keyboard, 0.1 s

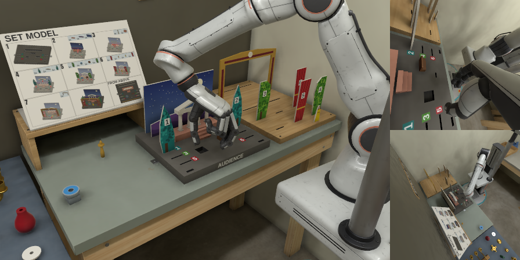R 53 537 912, -6 99 -12, 100 5 -8, 62, tips 21 25 177, 34 108 178, 9 108 178, -14 57 94, -30 56 84. Base. Camera 1436, 0 48 88, 100 -1 0

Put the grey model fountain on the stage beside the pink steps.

> a13 r1 s16 q7
